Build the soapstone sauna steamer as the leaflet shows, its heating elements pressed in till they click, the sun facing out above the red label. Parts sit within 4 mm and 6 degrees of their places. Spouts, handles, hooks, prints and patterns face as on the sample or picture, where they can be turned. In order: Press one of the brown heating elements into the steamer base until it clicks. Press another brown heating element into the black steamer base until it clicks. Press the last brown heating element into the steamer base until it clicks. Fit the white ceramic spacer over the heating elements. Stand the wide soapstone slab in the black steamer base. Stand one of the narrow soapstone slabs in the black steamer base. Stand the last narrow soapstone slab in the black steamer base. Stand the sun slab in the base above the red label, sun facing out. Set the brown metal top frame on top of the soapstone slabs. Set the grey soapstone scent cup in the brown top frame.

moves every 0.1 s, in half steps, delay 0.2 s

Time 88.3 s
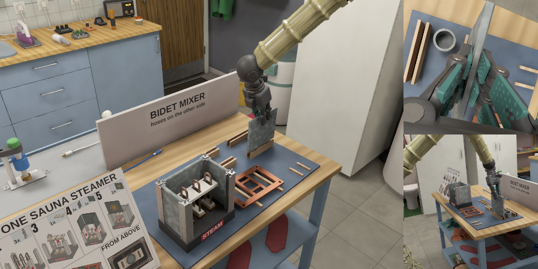C533 R554654523530592525567498426009e624519489

R485454468500464500500
R485458466500462500500
R483458466500462500500
R482460464498464500500
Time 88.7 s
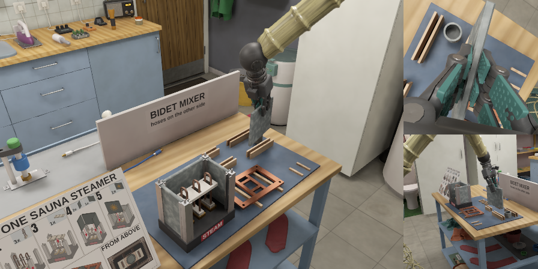C533 R552644518524592531581499441009e630512485

R482462462500464500500
R482464460500462500500
R480464460500462500500
R482466460500464500500
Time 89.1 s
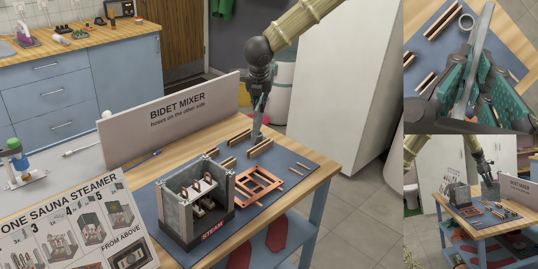C533 R547635510512592537596499470009e635508482

R482468460500464500500
R482468458500462500500
R480470458500462500500
R480470458498462500500
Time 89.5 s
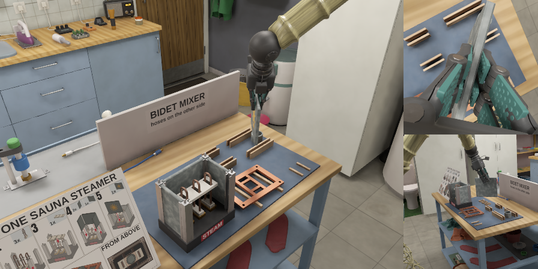C533 R543628501501592539600499499009e640505481

R480470458498464500500
R480470456500464502500
R480472456500462502500
R478474456500462500500
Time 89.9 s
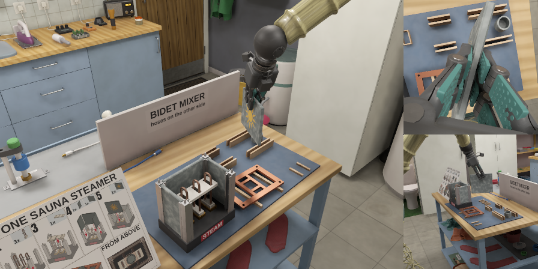C533 R538623493490592537596500528009e645504482

R478476456500464500500
R480476456500464500500
R481474454500462500500
R481474454500462500500
